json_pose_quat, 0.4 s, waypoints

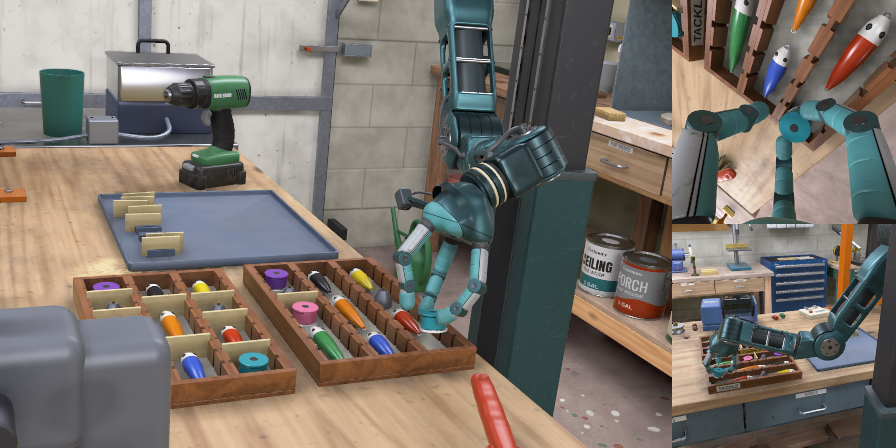R 229 513 72, 34 27 -90, -92 -11 -38, 37, tips 0 -26 153, 24 14 153, -24 14 152. Base. Camera 538 1486 490, -18 -94 -30, -98 16 8
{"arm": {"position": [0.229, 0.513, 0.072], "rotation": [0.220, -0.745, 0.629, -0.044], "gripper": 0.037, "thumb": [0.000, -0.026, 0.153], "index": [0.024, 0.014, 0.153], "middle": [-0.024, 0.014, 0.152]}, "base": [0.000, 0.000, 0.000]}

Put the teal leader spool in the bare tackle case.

{"arm": {"position": [0.226, 0.512, 0.054], "gripper": 0.022, "index": [0.018, 0.010, 0.151], "middle": [-0.018, 0.010, 0.150]}}
